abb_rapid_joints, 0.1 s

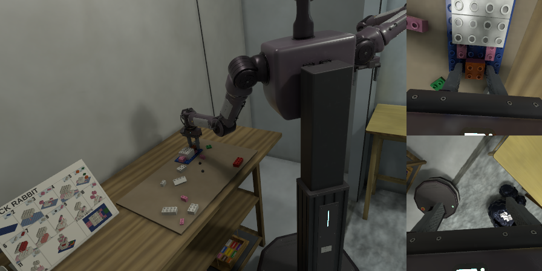R joints 0 113 -14 108 -70 18 108, 369 -491 299, 0 0 -100, 0 -100 0, 110. L joints 23 14 24 59 -23 -85 -45, 529 444 38, 0 0 -100, 65 76 0, 42. Torso joints 856. Base. Camera -957 487 864, 89 -6 -46, -15 -98 -15
T_ROB_R: MoveAbsJ [0.3,112.8,-14.3,107.5,-69.8,17.7,107.8], vmax, fine, tool0;
T_ROB_R: g_MoveTo 110.0;
T_ROB_L: MoveAbsJ [23.3,13.8,24.4,58.6,-22.8,-84.7,-45.4], vmax, fine, tool0;
T_ROB_L: g_MoveTo 41.5;
Set_torso [855.7];
Set_base [0.0,0.0,0.0];

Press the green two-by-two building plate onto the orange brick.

T_ROB_R: MoveAbsJ [0.4,112.8,-14.4,107.5,-69.8,17.7,107.8], vmax, fine, tool0;
T_ROB_L: MoveAbsJ [23.3,13.8,24.4,58.7,-22.8,-84.7,-45.4], vmax, fine, tool0;
